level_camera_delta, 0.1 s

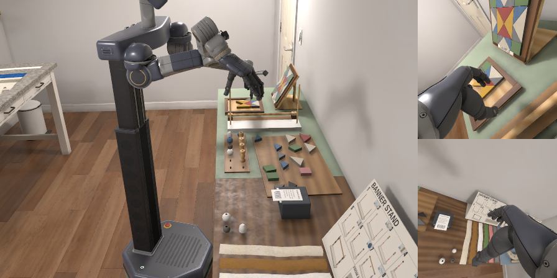R 93 471 1236, 3 100 -1, 92 -3 -38, 96, tips 15 -12 123, 21 106 124, 4 106 125, -13 107 122, -28 104 102. L 229 876 2272, 1 100 2, -25 2 -97, 57, tips 15 -11 124, 24 -83 125, 6 -83 125, -10 -41 66, -22 -39 59. Base. Camera 1009, -2 46 89, 100 4 0

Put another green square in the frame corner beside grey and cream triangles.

R500500500t500500500 L529501442499511501499t500500500i500500500m500500500r500500500l500500499 B500500500
